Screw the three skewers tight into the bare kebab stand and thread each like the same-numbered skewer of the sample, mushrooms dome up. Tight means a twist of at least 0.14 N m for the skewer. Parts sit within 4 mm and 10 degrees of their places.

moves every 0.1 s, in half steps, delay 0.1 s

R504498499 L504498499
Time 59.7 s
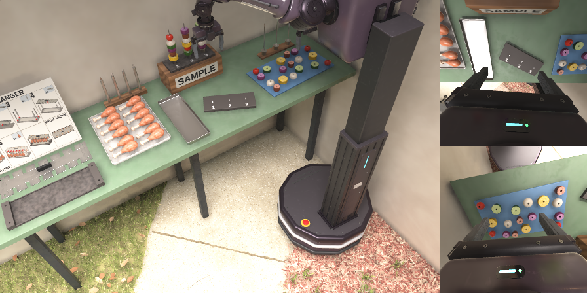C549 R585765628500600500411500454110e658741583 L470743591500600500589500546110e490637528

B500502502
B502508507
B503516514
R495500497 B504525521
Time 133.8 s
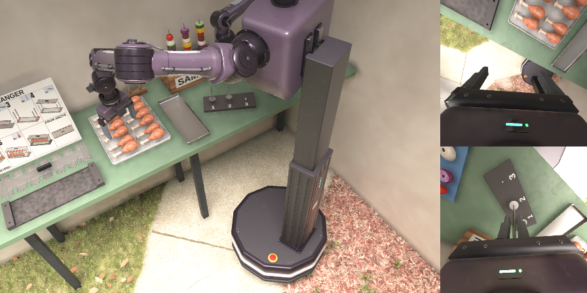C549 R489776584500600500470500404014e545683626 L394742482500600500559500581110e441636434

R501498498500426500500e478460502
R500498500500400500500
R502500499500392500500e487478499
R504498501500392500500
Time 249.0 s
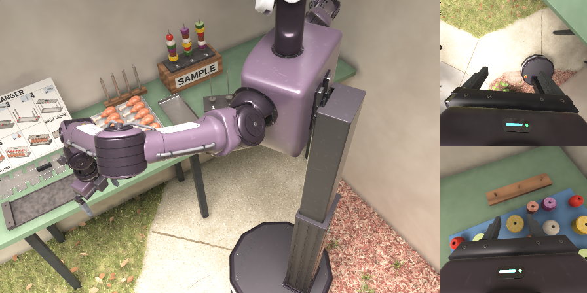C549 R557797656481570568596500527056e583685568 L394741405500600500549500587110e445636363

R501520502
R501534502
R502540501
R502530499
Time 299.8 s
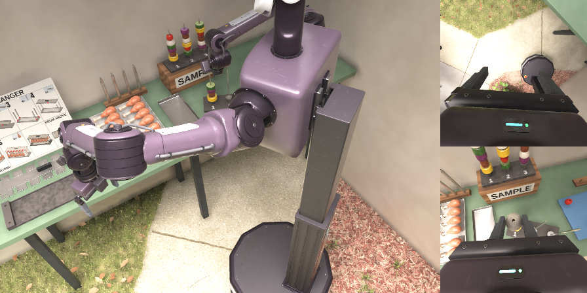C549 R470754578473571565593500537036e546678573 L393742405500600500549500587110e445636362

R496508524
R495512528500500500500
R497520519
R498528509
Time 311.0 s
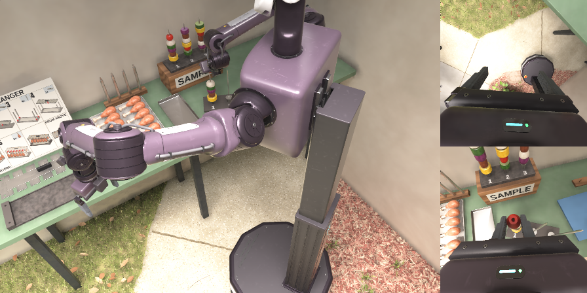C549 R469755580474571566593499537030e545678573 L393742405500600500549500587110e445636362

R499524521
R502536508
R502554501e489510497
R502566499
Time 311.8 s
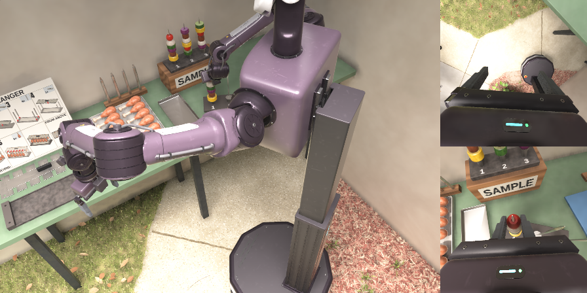C549 R468772584474570566593499537029e545681573 L393742405500600500549500587110e445636362

hold
hold
R502498499
R502498499500500500516
hold
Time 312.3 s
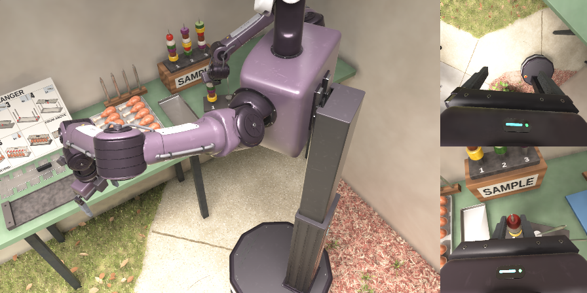C549 R468773584474571566593500537029e545681573 L394742405500600500549500587110e445636362

hold
hold
hold
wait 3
R507496488
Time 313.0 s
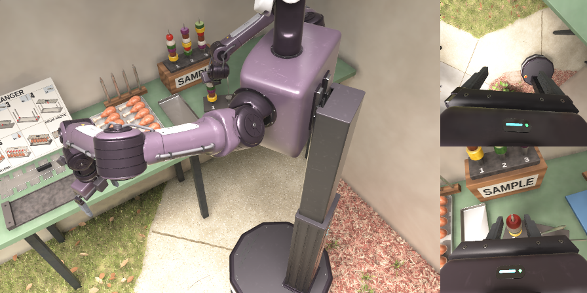C549 R468772584474571566593500537045e545681573 L394741405500600500549500587110e445636362

R512490476501500502500
R517480463
R520468451
R521450453500500500500
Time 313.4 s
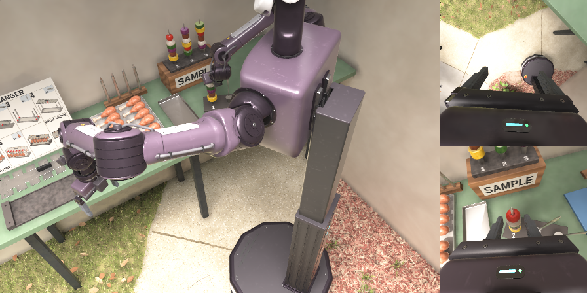C549 R470770579474570566593500537045e546682572 L394742405500600500549500587110e445636362

R516440459e479496497
R509446471498500501500e452454498
R504458484e439420497
R507462494502502499500e443416496
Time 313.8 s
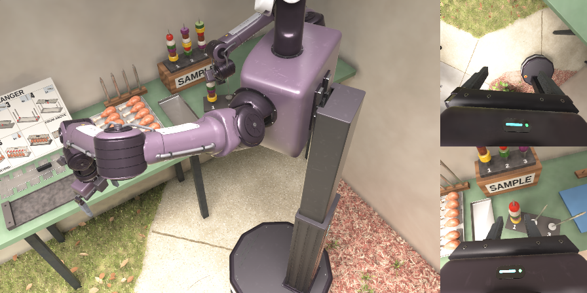C549 R473759570472571565593501538045e542679572 L394741405500600500549500587110e445636362

R509462496e456426491
R509466494e465438491
R509472494e475452490
R507484496e486474493
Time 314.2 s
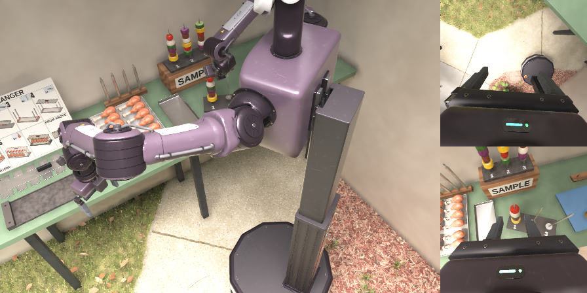C549 R474751568473570566593501537045e532663571 L393742405500600500549500587110e445636362

hold
R502498501
hold
B500499499
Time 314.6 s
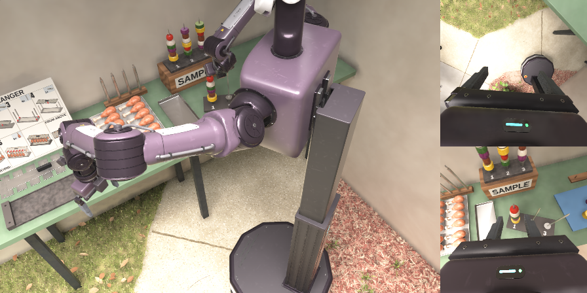C549 R475749568473570566593501537045e531659570 L394742405500600500549500587110e445636362

B500493492
B501481478
B501468463
B501457451
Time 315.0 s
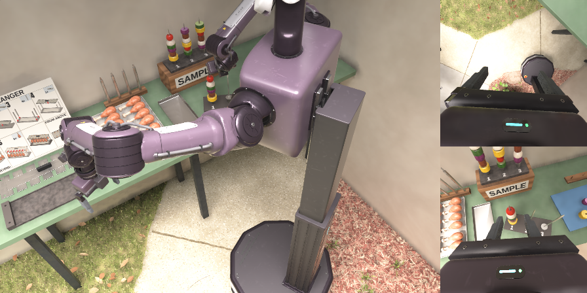C549 R480749571475570567594500534045e537659574 L393742411501600501552499585110e445636369

R510504516498500501500 B501449443
R508502508 B501445439
B500446439
B500451444
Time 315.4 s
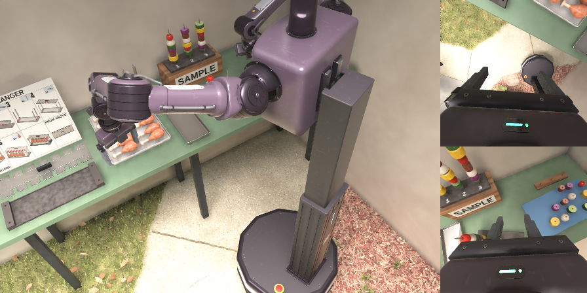C549 R515750602487571569598501517045e571659592 L403741459500600500566500575110e445636406

B500460453
B500470465
B500482479
hold
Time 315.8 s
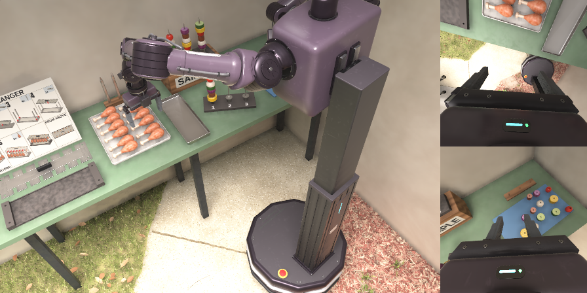C549 R549750620497571571600501503045e601659603 L417741495500600500576500565110e450636436

hold
hold
hold
hold
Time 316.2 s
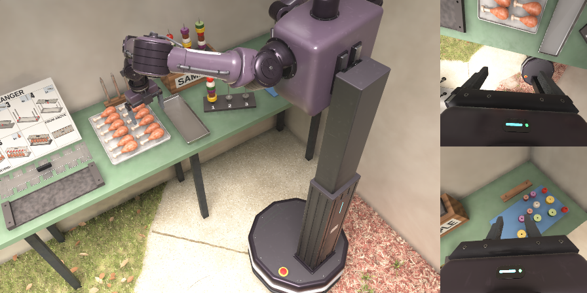C549 R550749620498570571600500502045e603659603 L416742496500600500577500564110e450636439

hold
hold
hold
hold
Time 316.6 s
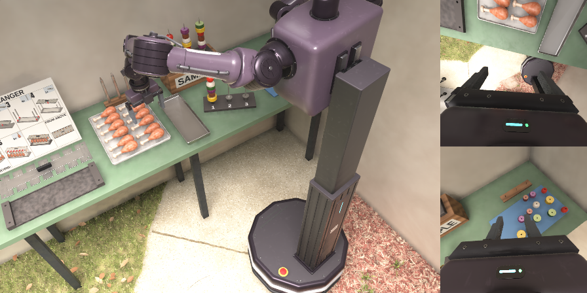C549 R551750621498571571600501502045e604659603 L417741497500600500577500564110e450636439

R509510502500500500508e500494500
R521528511499498498500 L501498498
R538554521
R553578528500498500500e569546497
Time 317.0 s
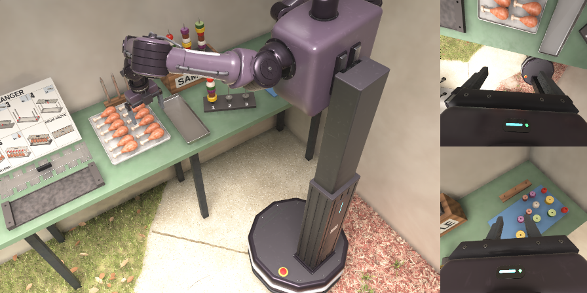C549 R552752622499571571600500502046e605659603 L416742497500600500577500564110e450636439

R560592534501496502500e594556488
R565598537501496502500e591546483
R565598537500496500500e569536480
R563594535500494500500e545534484
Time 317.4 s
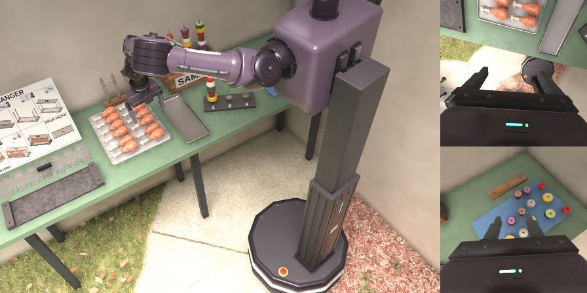C549 R564772630498571571600500504053e622669601 L417741497500600500577500564110e450636439

R556586533e524536488
R546576527501496502500e514538490
R532556519e510538489
R519534510e508526492
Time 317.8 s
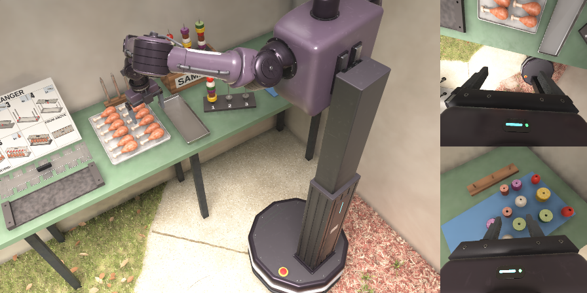C549 R576792637496571571600499506053e629678598 L417741497500600500577500564110e450636439

R509514502
hold
hold
R501498498
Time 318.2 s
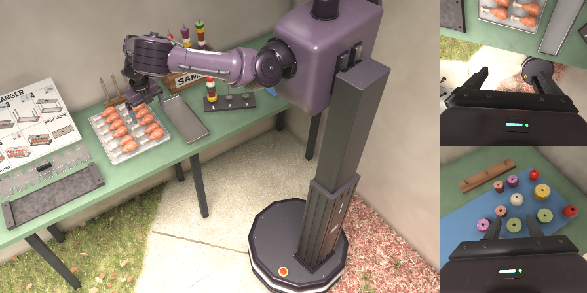C549 R579797639496571571600500507053e630681597 L417741497500600500577500564110e450636439

R502502499
R500510500
R500522500499498502500e491520498
R500536500e492534494
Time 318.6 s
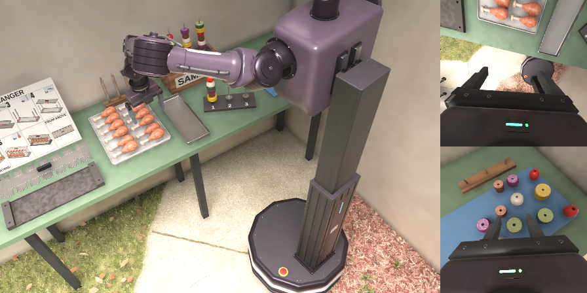C549 R579798639495571571600500507053e629682597 L417741497500600500577500564110e450636439

R501544498500500500500e484540494
R501534498e484532496
R501518498e493520496
R501508498
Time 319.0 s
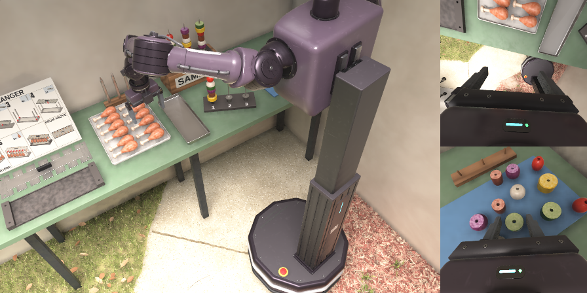C549 R579806639495571570600500507053e627689596 L417741497500600500577500564110e450636439

hold
hold
R502498499500500500479
hold
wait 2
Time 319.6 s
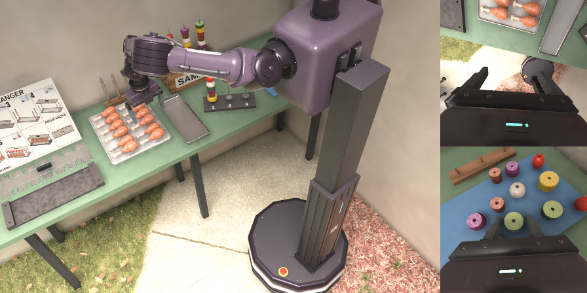C549 R579807639495571570600500507053e627690595 L417741497500600500577500564110e450636439

hold
hold
hold
hold
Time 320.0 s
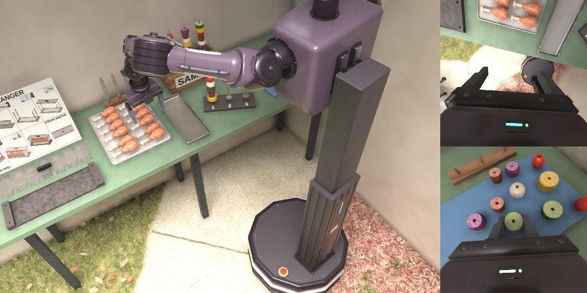C549 R579807639495571570600500507039e627690595 L417741497500600500577500564110e450636439

hold
R501498498500500500491
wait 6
R502486499
R499470496
R488450487500498500500
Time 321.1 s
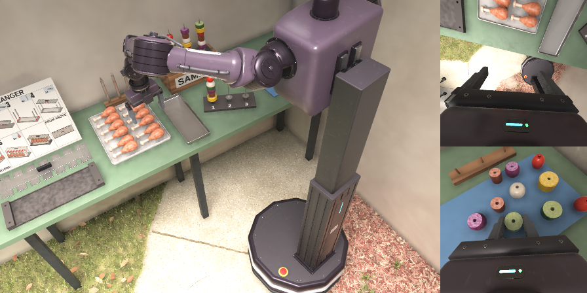C549 R579806639495571570600500507039e628689595 L417741497500600500577500564110e450636439

R477436473
R456430451500496500500
R437432432500492500500
R424434422502490499500
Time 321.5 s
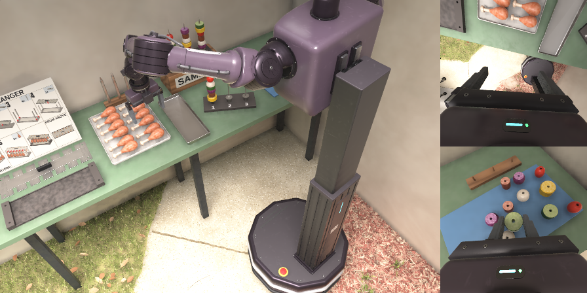C549 R573793633493571570600500509039e633683595 L417741497500600500577500564110e450636439

R421436419502490499500
R420438415500492500500
R422440415500492500500
R432446427500492500500
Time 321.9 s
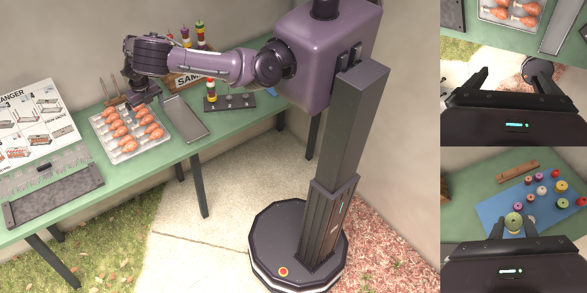C549 R555779615488571569599500517039e631686595 L417741497500600500577500564110e450636439

R441452439501492502500
R444452442501494502500
R435444432502492501500e477600442
R427442424502492499500e456594441
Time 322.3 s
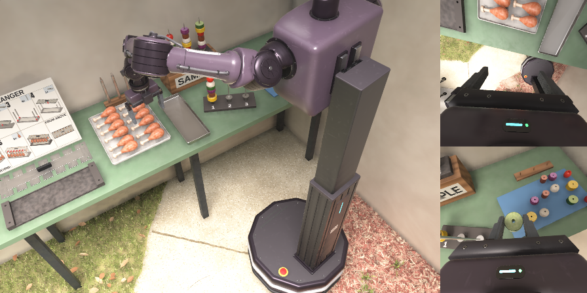C549 R540767600484571568597500523039e629704587 L417741497500600500577500564110e450636439

R413444427502492499500e428578453
R402454439501492502500
R389470461501490502500
R383486479500490500500
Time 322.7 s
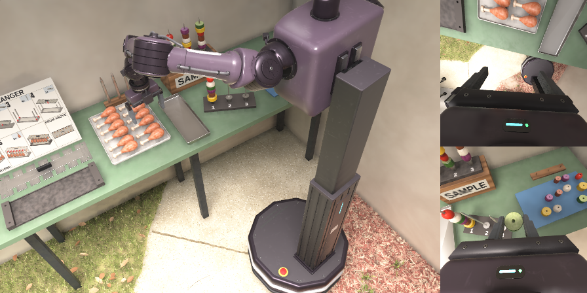C549 R522756584480571568596500529039e615722576 L417741497500600500577500564110e450636439

R385496488500490500500 L504498501
R397500494501492502500
R429500496501494502500
R460498498499496502500
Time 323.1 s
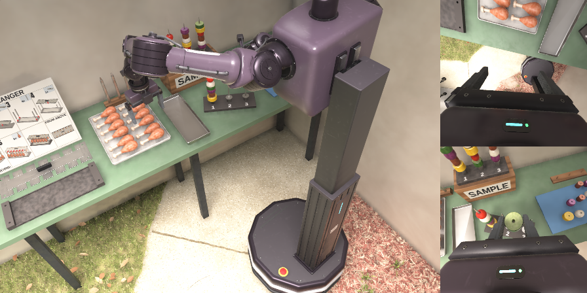C549 R496755581476571567594499535039e591723574 L417742497500600500577500564110e450636439

R485500500
hold
hold
hold
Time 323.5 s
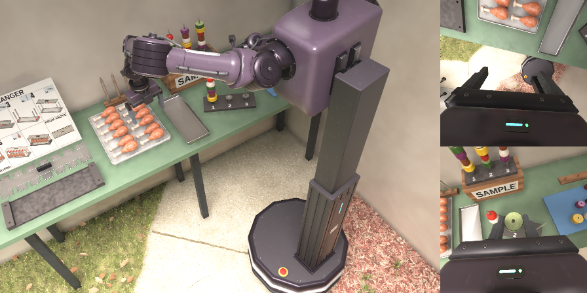C549 R490755580474571566593500536039e586722574 L417741497500600500577500564110e450636439

hold
hold
R502500506
R500504515
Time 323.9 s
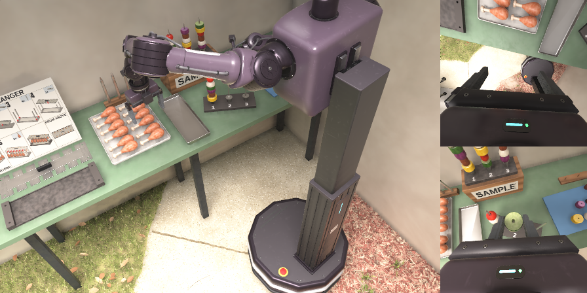C549 R490755580474571566593500536039e586722574 L417741497500600500577500564110e450636439

R498510523
R496516524
R498522515
R501532504
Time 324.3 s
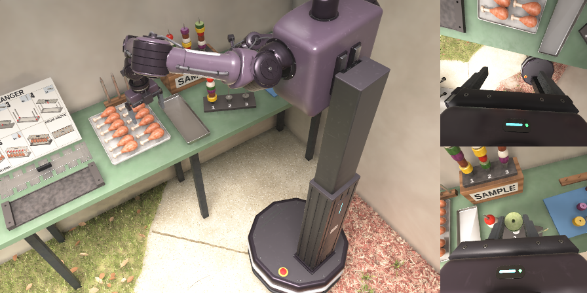C549 R489757585474571566593500536039e586720576 L417741497500600500577500564110e450636439

R502550499
R504566499
R504578501
R502586501
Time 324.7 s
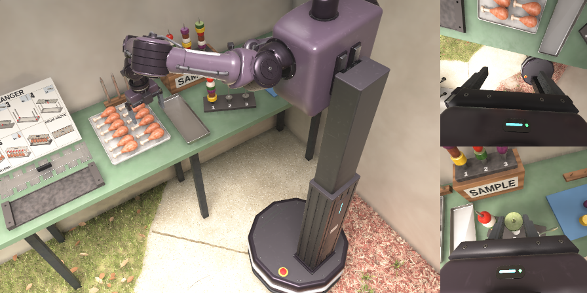C549 R488768585474571566593500536039e584716580 L417741497500600500577500564110e450636439

R502588499500498500500
R504586499
R504580499
R504568499
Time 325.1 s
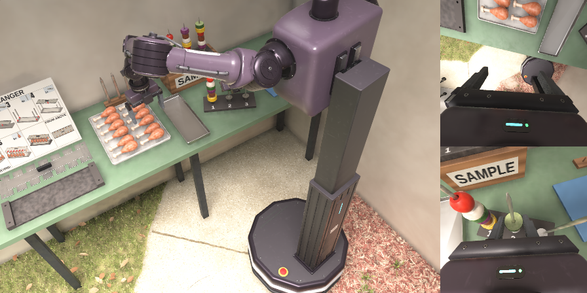C549 R488788586474570566593500537039e578713580 L417741497500600500577500564110e450636439

R504544499
R504522499
R504508499
hold
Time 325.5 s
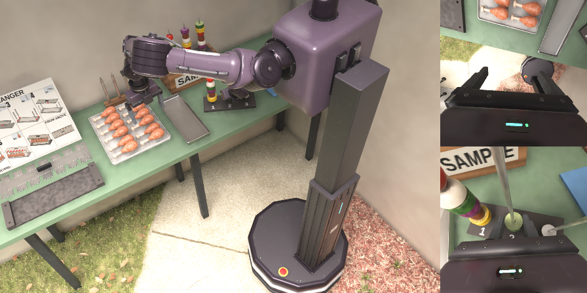C549 R488799586474570566593500537039e574713578 L417741497500600500577500564110e450636439

hold
R502498499500500500516
hold
hold
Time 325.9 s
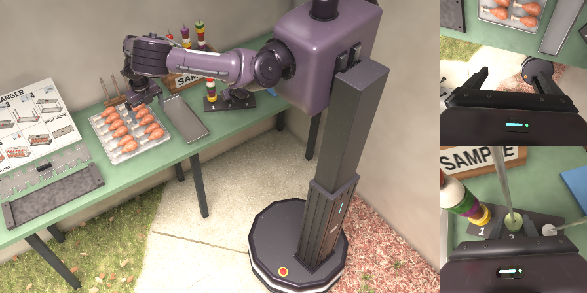C549 R488799586474571566593500537039e574713578 L417741497500600500577500564110e450636439

hold
hold
hold
R509494485
R517488469
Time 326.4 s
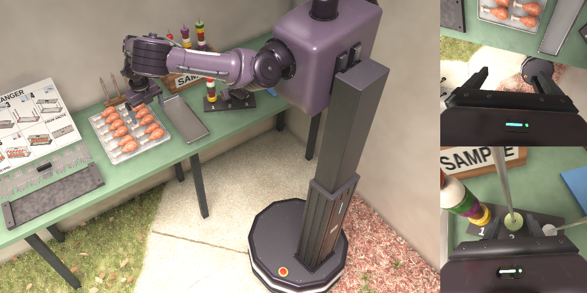C549 R488799585474570566593500537055e574713578 L417741497500600500577500564110e450636439

R531482451
R545478441500500500490
R571480455
R595486475
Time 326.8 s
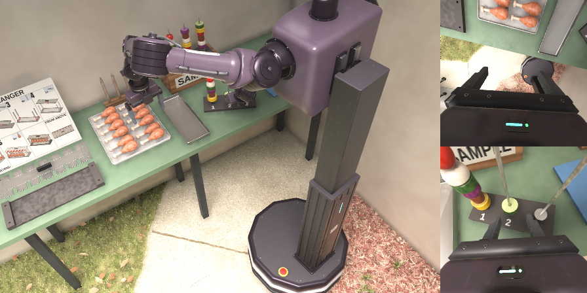C549 R496795574474571566593500537055e578715578 L417741497500600500577500564110e450636439

R615492497
R624494516
R619496537500502500500
R608498557
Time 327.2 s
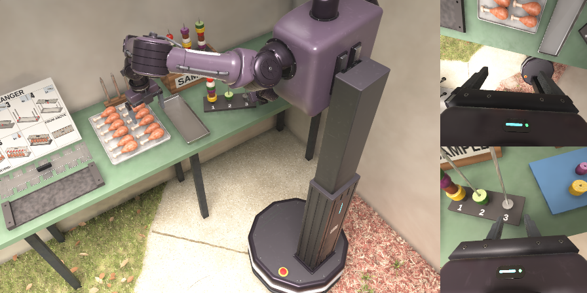C549 R521794575473571565593500537045e592710587 L417741497500600500577500564110e450636439

R593502579
R581502597
R576502609e525412535
R574502611e535426524
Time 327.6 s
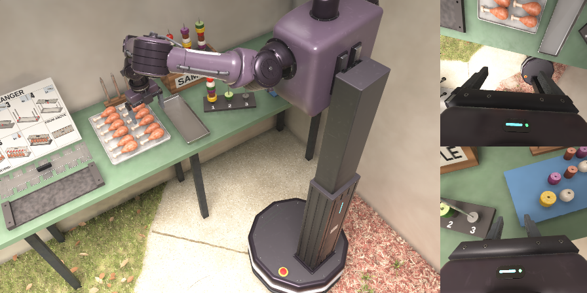C549 R540794593474571566593500537045e600692598 L417741497500600500577500564110e450636439

R574502611e557448512
R574502611e585470501
R574502609e598488489
R572502610e600502478
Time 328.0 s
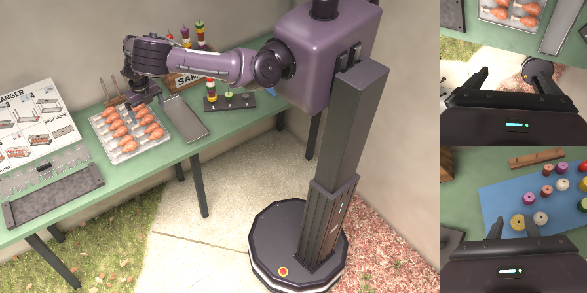C549 R556795618474571566593500537045e613680601 L417742497500600500577500564110e450636439

R572500610e588506473
R572500610e575510470
R570500610e560514470
R572500610e534514481
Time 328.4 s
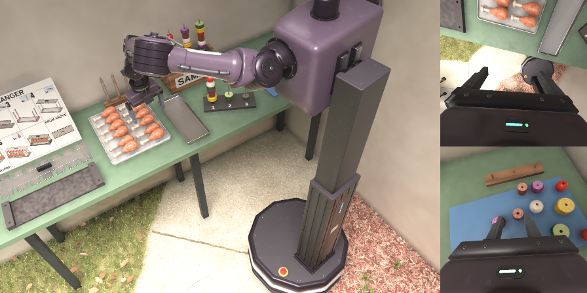C549 R571795643474571566593500537045e633681596 L417741497500600500577500564110e450636439

R571500608
R568502604
R565502599
R555502587
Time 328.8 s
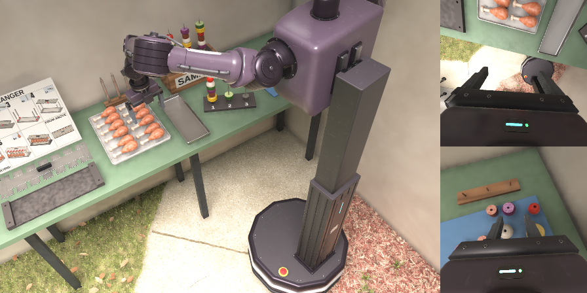C549 R587796668474571566593500537045e637683593 L417741497500600500577500564110e450636439

R538502560
R525502535
R512500513
R502498501
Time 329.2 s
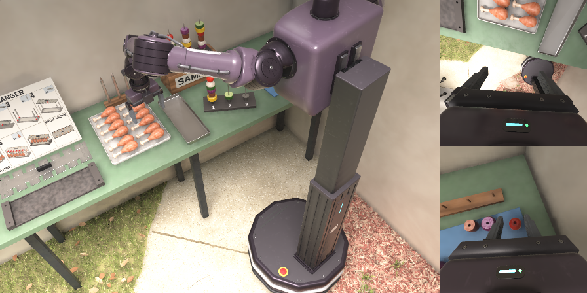C549 R595797680474571566593500537045e634686594 L417741497500600500577500564110e450636439

hold
hold
hold
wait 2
R499498496
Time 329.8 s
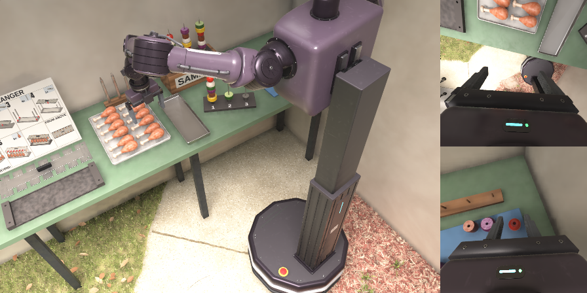C549 R594797680474571566593500537045e633686594 L417741497500600500577500564110e450636439

hold
hold
hold
R500508500
R501520502
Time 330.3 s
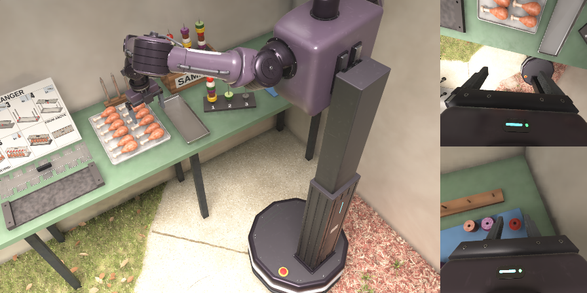C549 R594797680474571566593500537045e633686594 L417741497500600500577500564110e450636439

R500534500
R502540499
R501532498
R501516498
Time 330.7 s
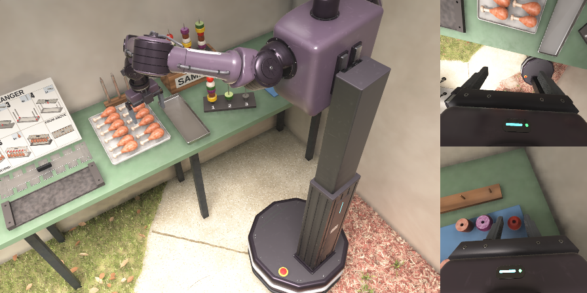C549 R594804681474571566593500537045e628693594 L417741497500600500577500564110e450636439

hold
hold
R501498498500500500479
hold
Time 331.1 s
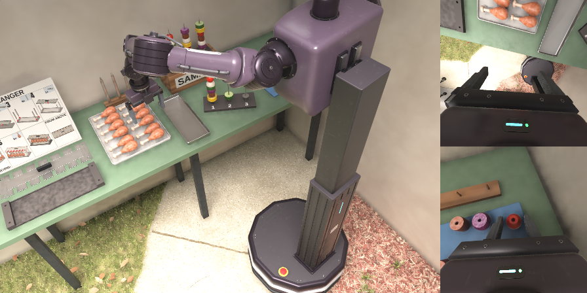C549 R594807681474571566593500537045e627695593 L417741497500600500577500564110e450636439

hold
hold
hold
hold
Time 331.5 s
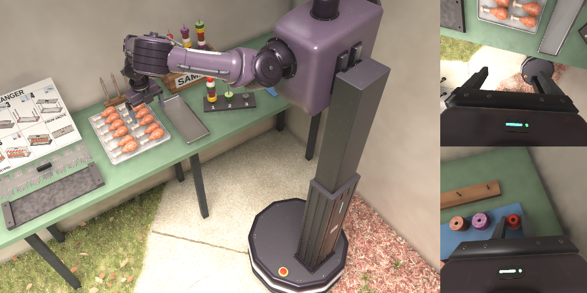C549 R594807681474571566593500537030e626695593 L417741497500600500577500564110e450636439

hold
hold
R499484498500500500495
R499470496
R492454486
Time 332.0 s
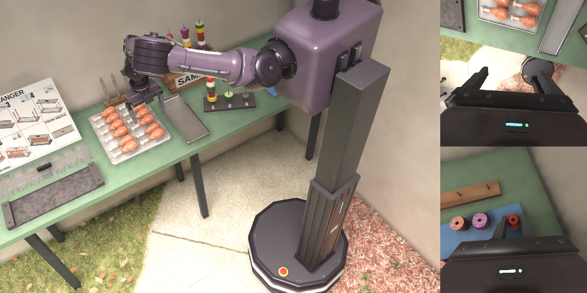C549 R594806681474571566593500537029e627694594 L417741497500600500577500564110e450636439

R479444468
R460442442e537446501
R445446421
R435452407
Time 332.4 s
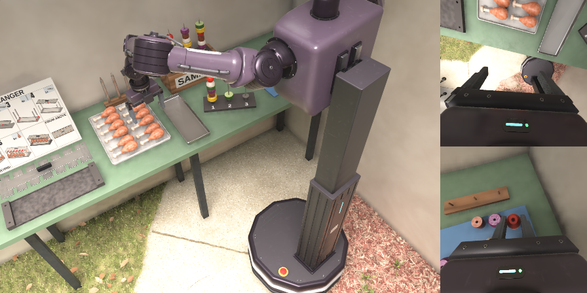C549 R589795674474571566593500537029e636683594 L417741497500600500577500564110e450636439

R429456401
R427458401
R429458401
R429458401
